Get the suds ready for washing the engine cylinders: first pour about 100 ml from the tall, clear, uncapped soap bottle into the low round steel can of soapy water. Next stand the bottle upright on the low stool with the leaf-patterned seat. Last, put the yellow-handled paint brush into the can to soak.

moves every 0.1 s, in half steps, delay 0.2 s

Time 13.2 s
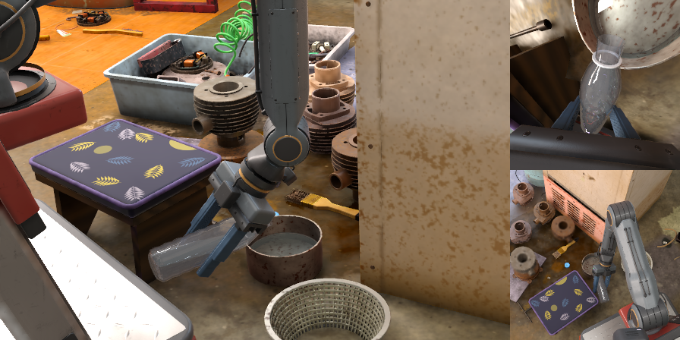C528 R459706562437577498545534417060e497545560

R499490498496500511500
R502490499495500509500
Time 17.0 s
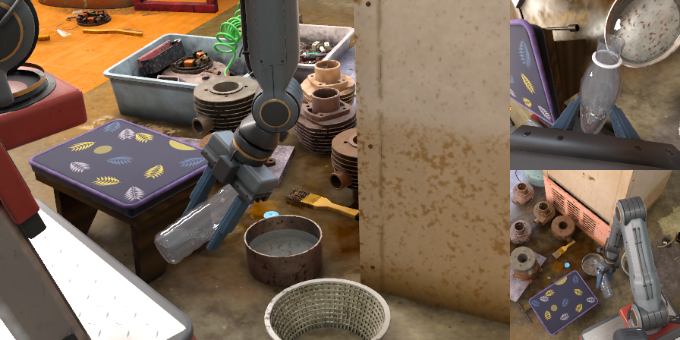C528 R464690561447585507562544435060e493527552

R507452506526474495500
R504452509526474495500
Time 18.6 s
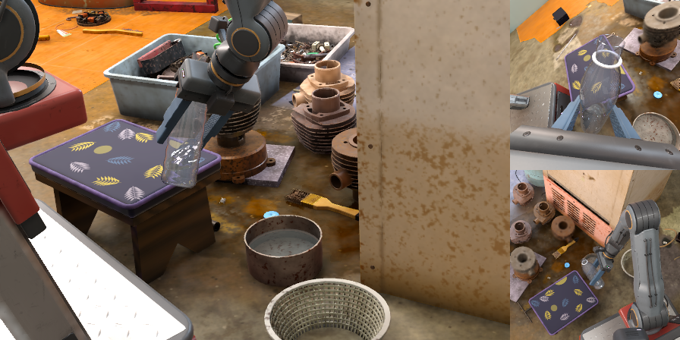C528 R456656580446577534583541537060e473499543

R472478536526476495500
R470480537528474494500
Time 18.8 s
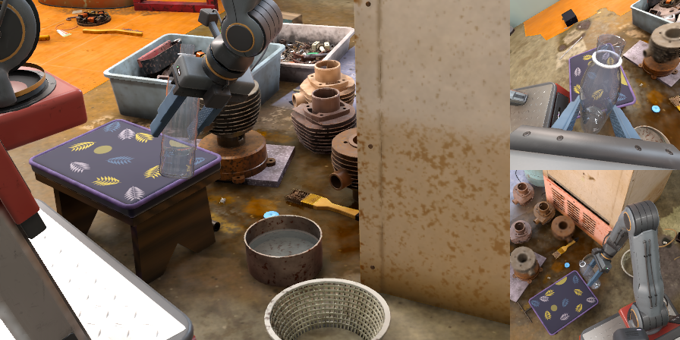C528 R454653584445575537580535549060e471498545

R470482537528474494500
R469482540526476495500
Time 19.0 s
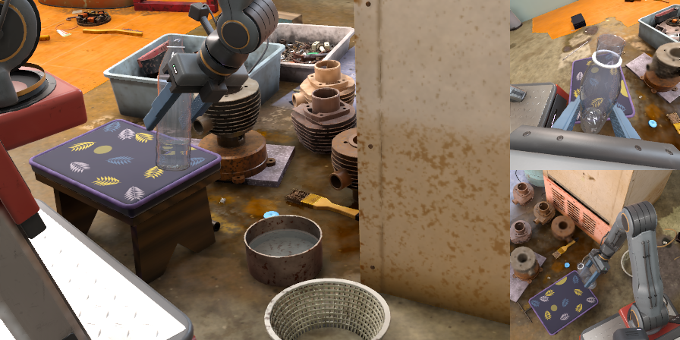C528 R450651588443572539575528560060e470497546

R467482545526476495500
R461484552526476495500
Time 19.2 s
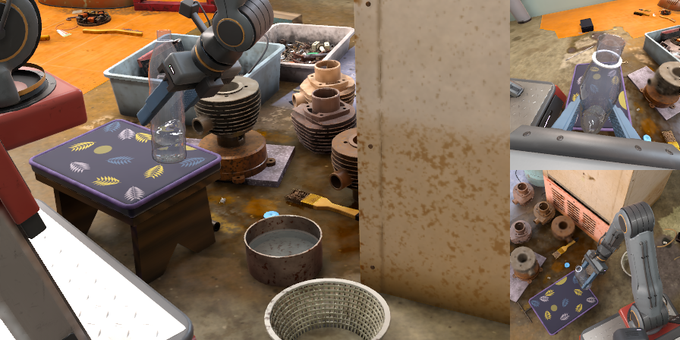C528 R447649592440569540569519570060e468497549

R450492561522480495497
R443498570515486495500
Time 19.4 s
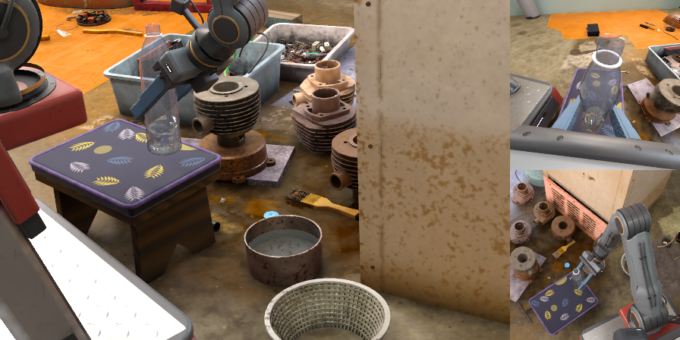C528 R443647598438567541562510577060e467497551

R446510567510492498500
R454522555
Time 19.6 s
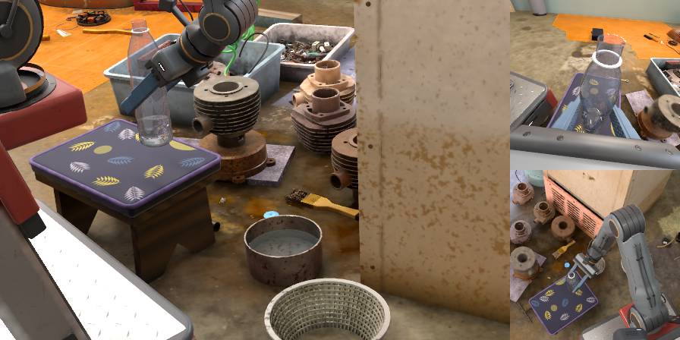C528 R437646605436565542557503582060e464498556

R467532539
R478534525
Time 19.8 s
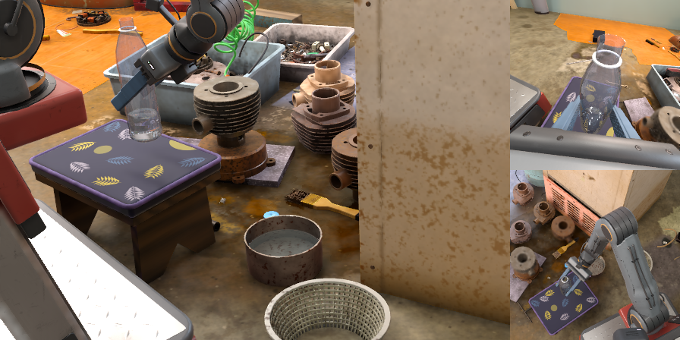C528 R431648612436564542555500584060e460499562

R489530516500500500500
R493522509
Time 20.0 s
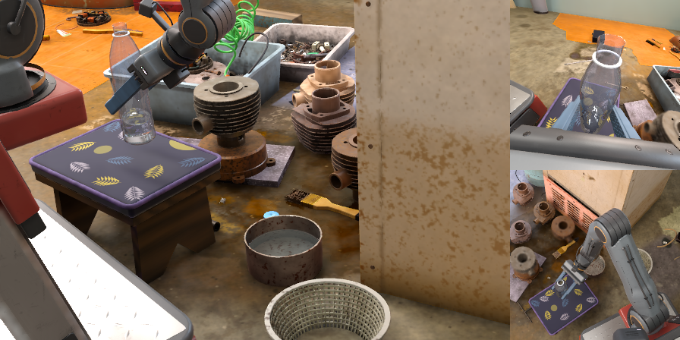C528 R428652616435564542555500584060e459503568

R497512503
R500504500
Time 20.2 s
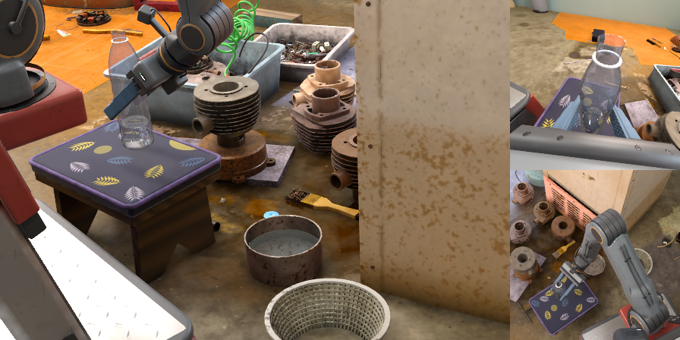C528 R427655617435564542554500584060e460506571

hold
hold
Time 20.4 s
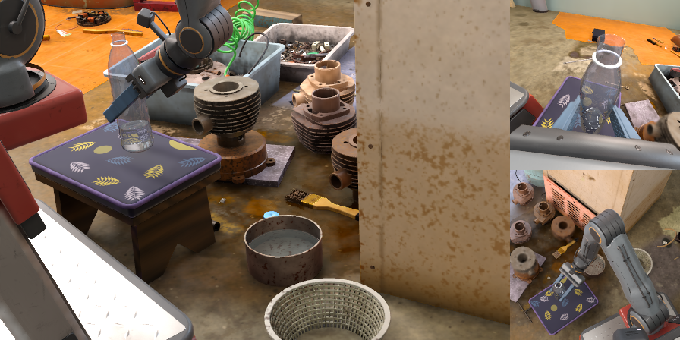C528 R426656617435564542554500584060e460507572

hold
R500502500
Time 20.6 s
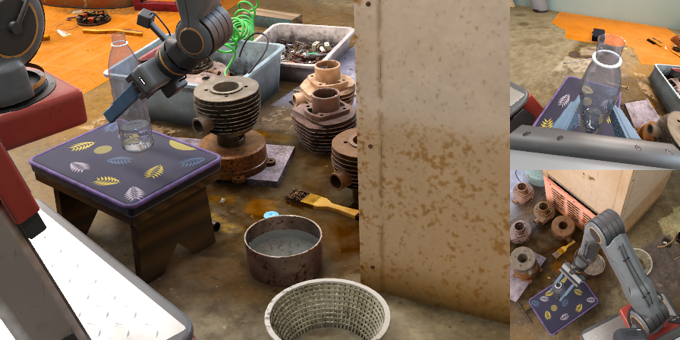C528 R426656617435564542554500584060e460507572

R500506500
R500508500
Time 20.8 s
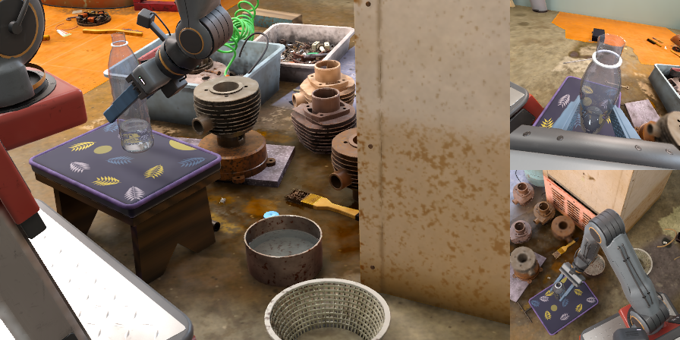C528 R427656617435564542555500584060e460507572

R500510500
R500510500
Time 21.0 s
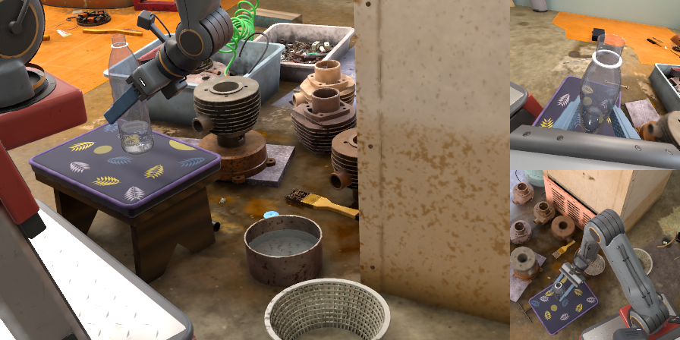C528 R426657617435564542555500584060e460508573

R500500500
hold
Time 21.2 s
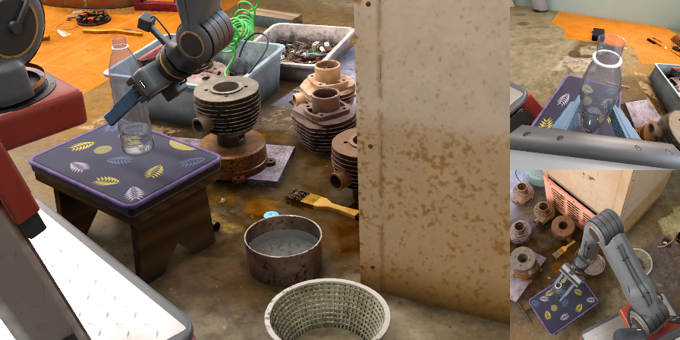C528 R427658617435564542555500584060e461509573

R498498501500500500497
hold
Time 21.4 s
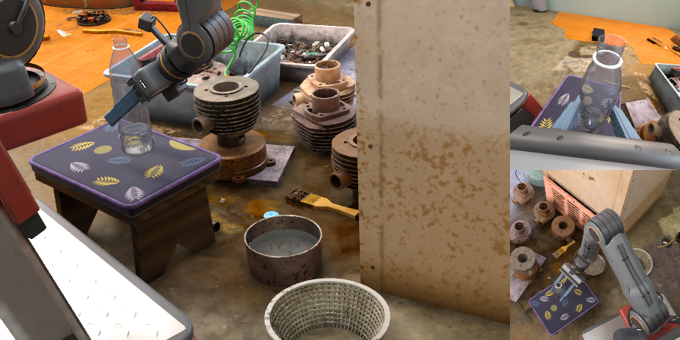C528 R427658617435564542555500584060e461509573

hold
hold
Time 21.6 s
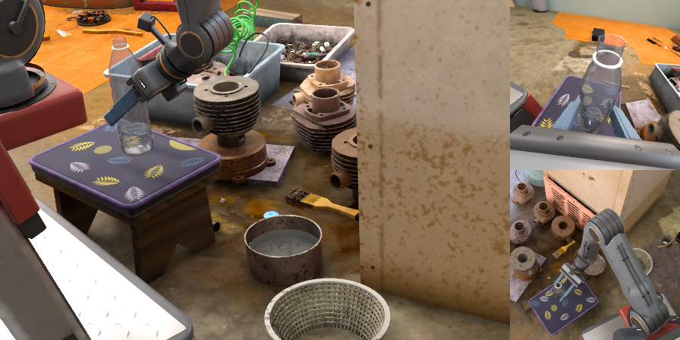C528 R426658618435563542555500584060e461509573

R502500499500500500540
R502500499500500500540
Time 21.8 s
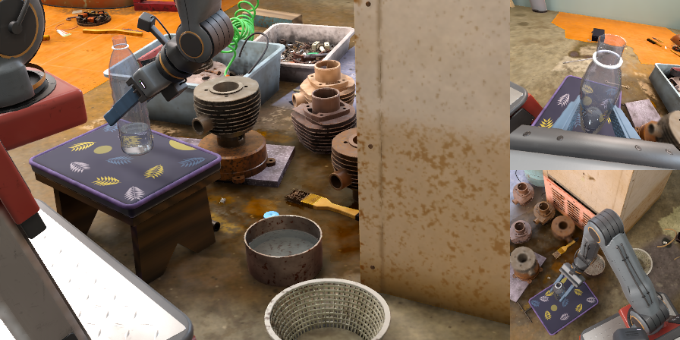C528 R426658618435564542555500584060e461509573

R500500500500500500540
R500500500500500500540
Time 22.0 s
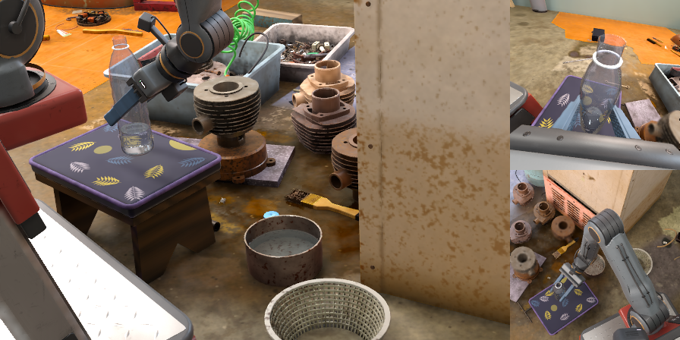C528 R427658617435563542555500584060e461509573

R500500500500500500537
hold
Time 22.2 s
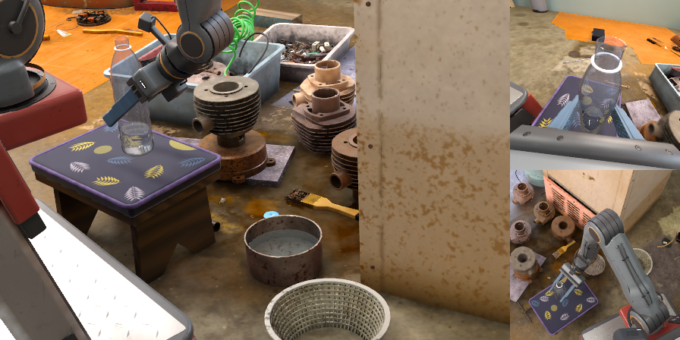C528 R426658617435563542555500584079e461509573

hold
hold
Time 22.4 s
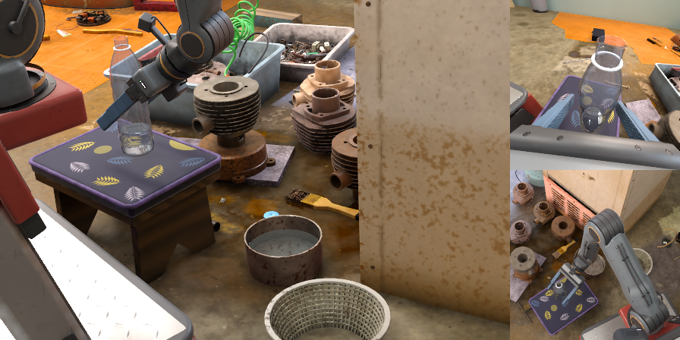C528 R427658617435563542555500584100e461509573

hold
hold
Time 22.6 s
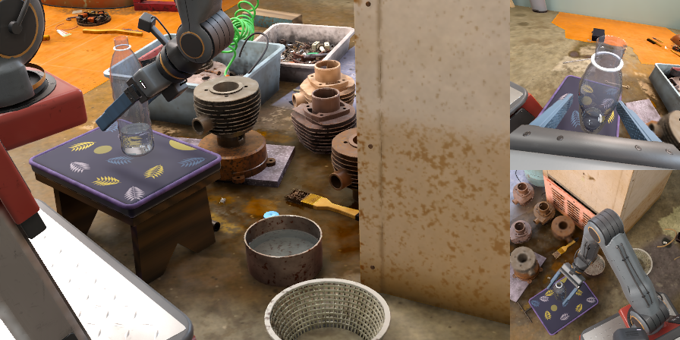C528 R427658617435563542555500584105e461509573

R510486493
R524474485
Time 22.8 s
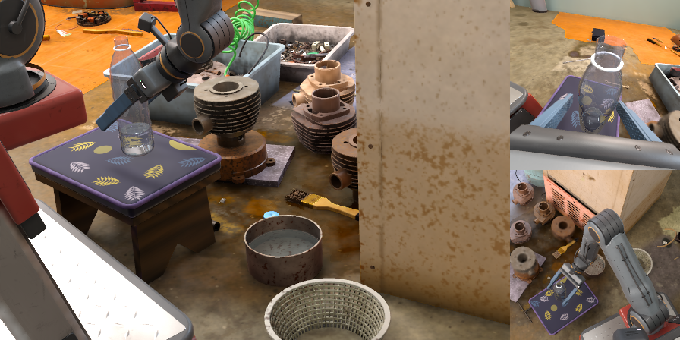C528 R427658617435563542555500584105e461509573

R541464473
R557458466501502497500
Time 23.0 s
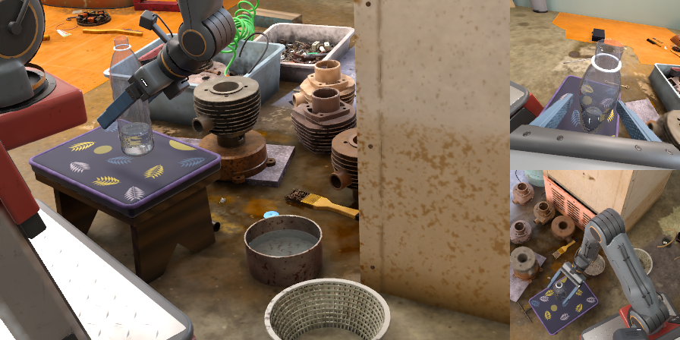C528 R428656616435563542555500584105e461508572

R574462474502506490500
R582474488505510482500
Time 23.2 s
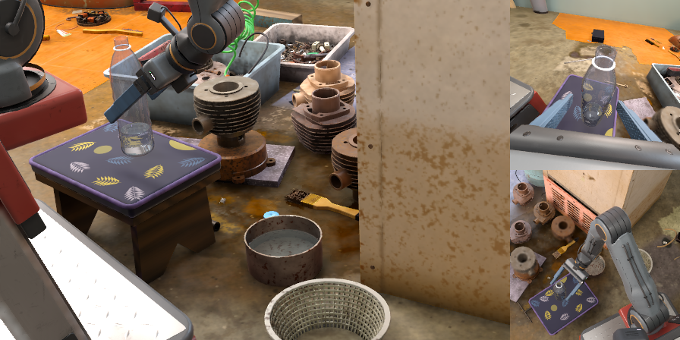C528 R433651613436564543555500584105e462505567

R577496512506510473500
R569516533503510468500
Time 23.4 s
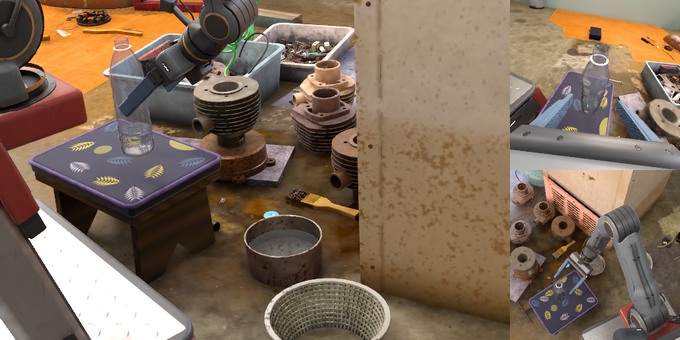C528 R442648611440566545557496582105e463500560

R561530539502508464500
R555534537499506463500
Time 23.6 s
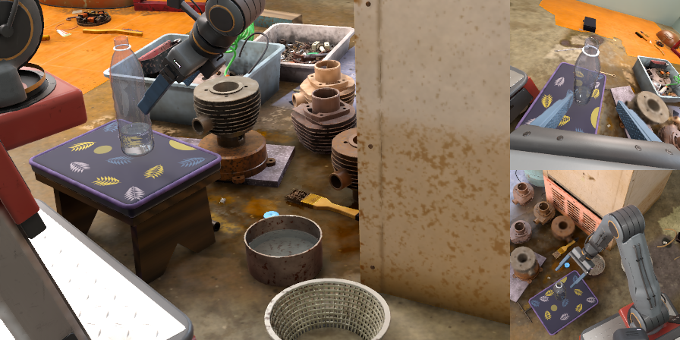C528 R450648613449571549560488579105e463497557

R555536535495506463500
R554538533492506462500
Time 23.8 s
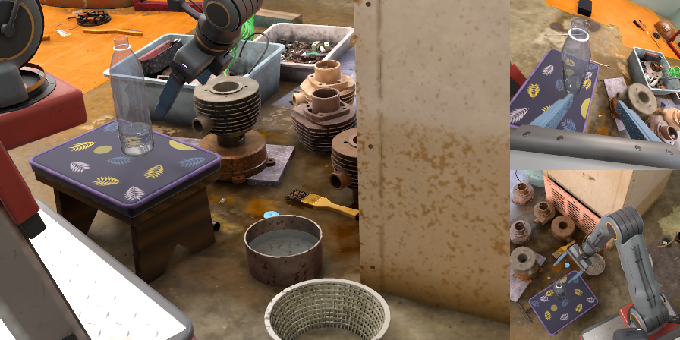C528 R457652617460577551560479578105e461497558

R552538530490504463500
R553540527488502464500
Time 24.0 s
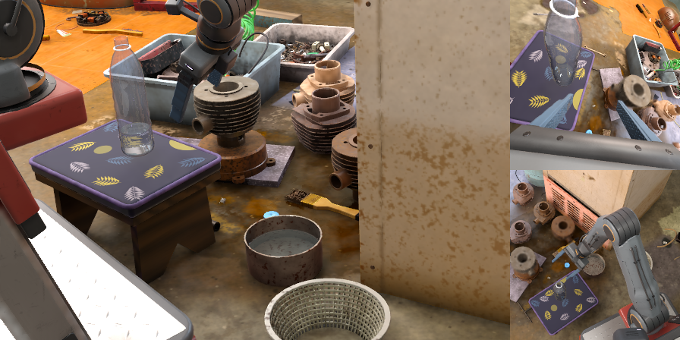C528 R463656621473582550558473577105e459497560

R555542526485502465500
R557542525481504467461
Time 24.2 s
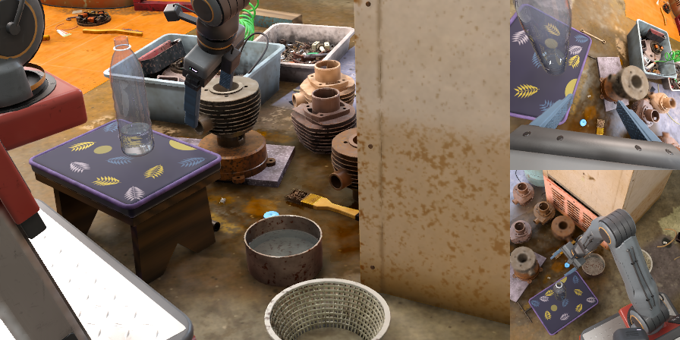C528 R469660624485587547555468578105e457498564

R559544525479504468500
R560546522476504471500
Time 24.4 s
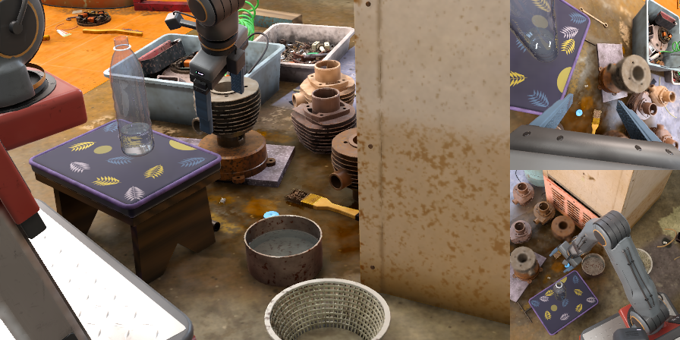C528 R475665627496591541551466579105e456500568

R559548520474504474500
R562548523472506475500
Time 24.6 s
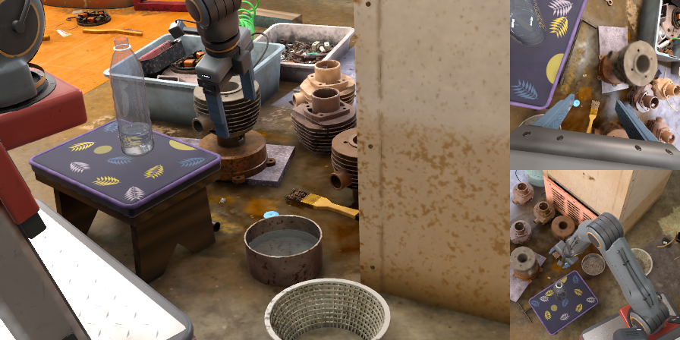C528 R481670630508594534548467581088e454504573

R564550522470510480500
R566554521468512486500
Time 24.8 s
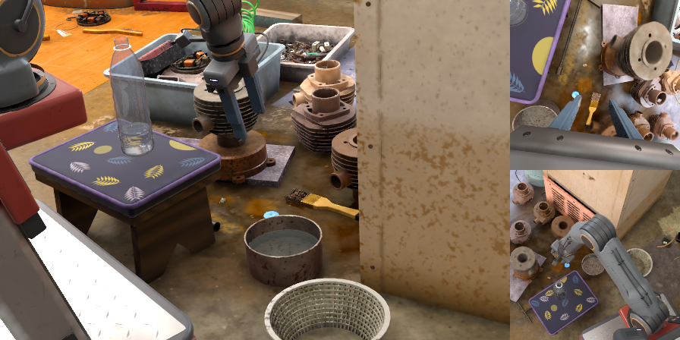C528 R488676632517596524547471584066e454509579

R563564519468514492500
R561572515471518498500
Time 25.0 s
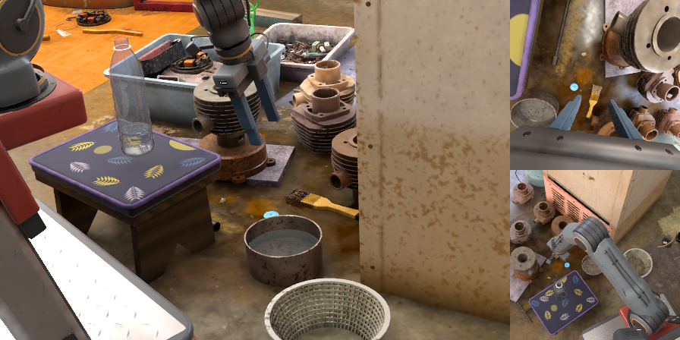C528 R495681634524597511549478585066e454516585

R554578509476518504500
R546580506483514505500
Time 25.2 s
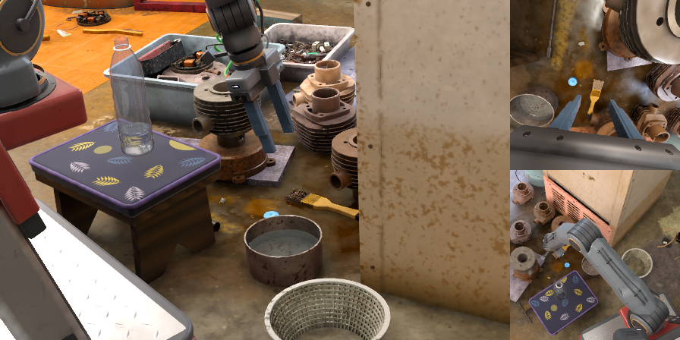C528 R501689636526597498553488584066e456526591

R535578500491508504500
R525572493496504502500
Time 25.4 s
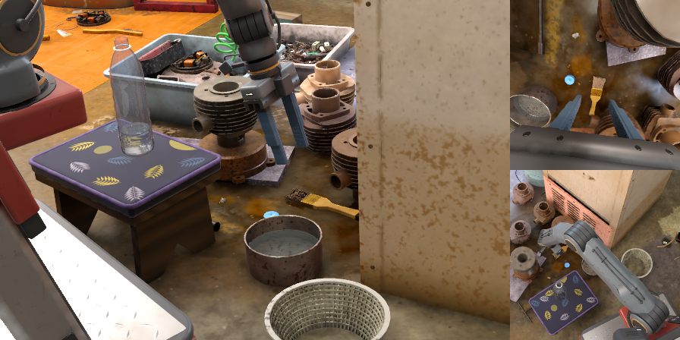C528 R507698637523597488559496581066e460538595

R518558492
R512548493
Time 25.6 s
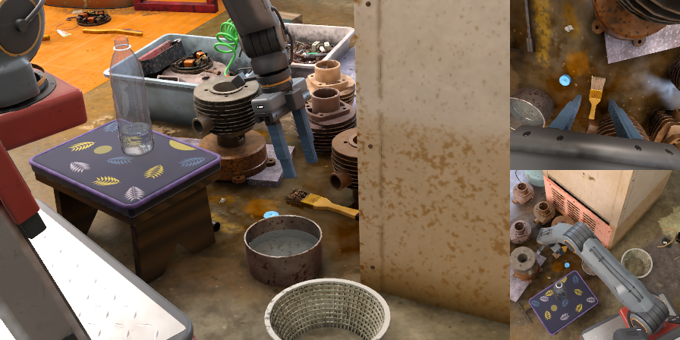C528 R510706637521597484561500579066e463549597

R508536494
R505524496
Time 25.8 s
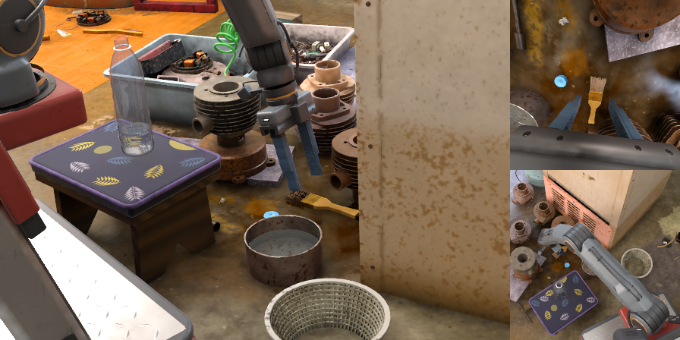C528 R512712636521596484561500579066e465555598

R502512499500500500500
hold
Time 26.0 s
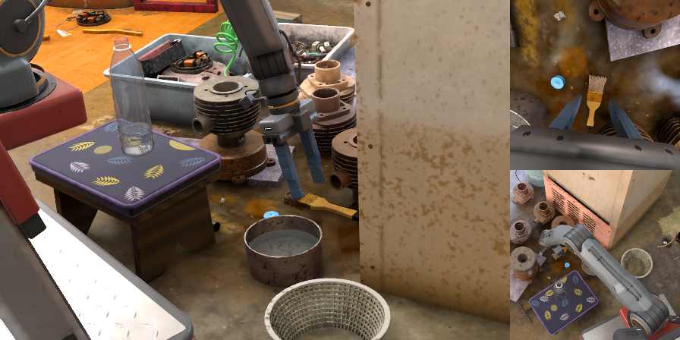C528 R513716635521596484561500579066e466559598

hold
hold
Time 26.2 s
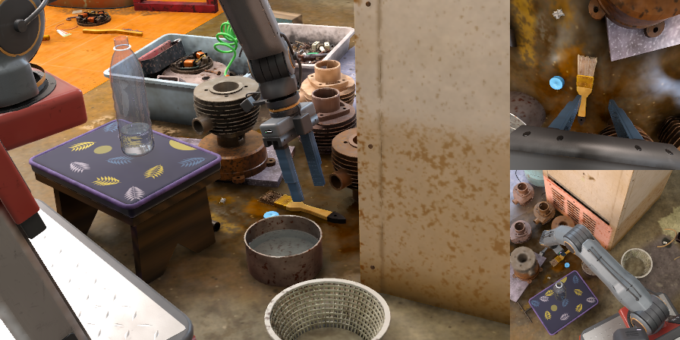C528 R513717635521596484561500579066e467560598

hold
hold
